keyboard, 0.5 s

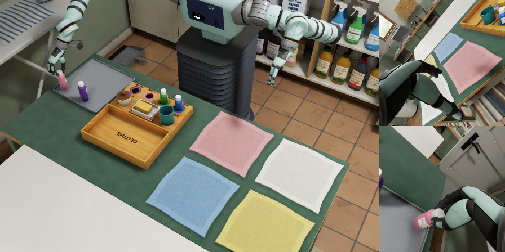R -588 1229 1435, 0 100 0, -73 0 -69, 15, tips 13 25 104, 18 52 105, 4 53 105. L 313 1097 1245, 0 100 0, 53 0 85, 81, tips 13 10 103, 18 -89 104, 3 -89 105. Base. Camera 1333, -1 74 67, 100 2 0

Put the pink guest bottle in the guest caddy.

R> d26 r46 w14 q1 x15 thumb 0 2 -1 index 0 -2 -1 middle 0 -1 0
